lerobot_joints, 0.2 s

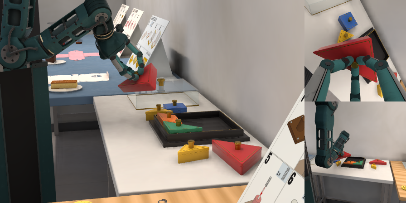R joints -41 -18 141 46 -112 57, 202 250 167, 27 55 -79, 96 -18 21, 9, tips 0 -13 152, 10 6 152, -12 7 152. Torso joints 811. Base. Camera 1312 -770 439, -70 68 -23, 70 71 -2
{"j1.pos": -40.9, "j2.pos": -17.8, "j3.pos": 140.8, "j4.pos": 46.5, "j5.pos": -111.5, "j6.pos": 56.6, "grip.pos": 6, "thumb_x.pos": 0.0, "thumb_y.pos": -13.0, "thumb_z.pos": 152.3, "index_x.pos": 9.9, "index_y.pos": 5.7, "index_z.pos": 152.0, "middle_x.pos": -11.6, "middle_y.pos": 6.7, "middle_z.pos": 152.2, "t1.pos": 811.4, "forward.pos": 0.0, "left.pos": 0.0, "turn_left.pos": 0.0}

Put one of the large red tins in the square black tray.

{"j1.pos": -42.2, "j2.pos": -17.1, "j3.pos": 139.9, "j4.pos": 39.6, "j5.pos": -111.9, "j6.pos": 41.5, "grip.pos": 0, "thumb_x.pos": 0.0, "thumb_y.pos": -4.6, "thumb_z.pos": 148.4, "index_x.pos": 0.1, "index_y.pos": 0.1, "index_z.pos": 146.3, "middle_x.pos": -0.7, "middle_y.pos": 0.3, "middle_z.pos": 146.2, "t1.pos": 811.5, "forward.pos": -0.2, "left.pos": 0.0, "turn_left.pos": 0.0}
